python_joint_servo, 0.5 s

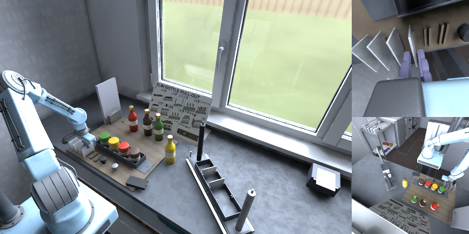R joints -76 52 -41 117 51 42 -19, 369 327 80, -1 0 -100, 0 -100 0, 14. Torso joints 587. Base. Camera -80 -539 886, 69 43 -58, 54 -84 1
arm.servo_j([-1.335, 0.910, -0.712, 2.046, 0.890, 0.729, -0.332])
arm.gripper.move(0.014)
torso.move(0.587)
base.move(0.000, 0.000, 0.000)

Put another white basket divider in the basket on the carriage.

arm.servo_j([-1.312, 0.927, -0.680, 2.056, 0.941, 0.691, -0.363])
